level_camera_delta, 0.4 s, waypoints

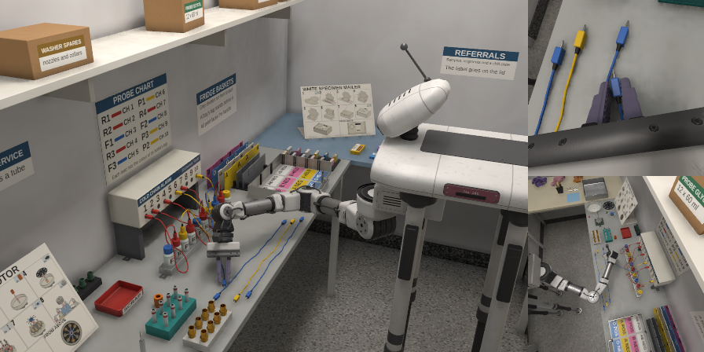R -133 1065 1444, 3 79 -61, -100 0 -5, 16. Base. Camera 1934, 0 43 90, 100 0 0

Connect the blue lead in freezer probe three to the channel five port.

R499497500500500500484 B500500500
